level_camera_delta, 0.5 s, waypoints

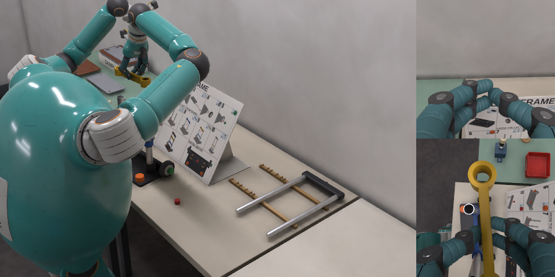R -256 727 1616, -21 94 25, 72 -2 69, 6, tips 0 -11 145, 12 12 146, -12 12 146. L -146 671 1804, 65 63 41, 54 -1 -84, 0, tips 0 12 143, 12 0 145, -12 0 145. Base. Camera 1823, 0 52 86, 100 1 0

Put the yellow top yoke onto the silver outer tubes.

R500552455501500497494t500516492i500486494m500486494 L500500500t500503501i500498501m500498501 B500500500
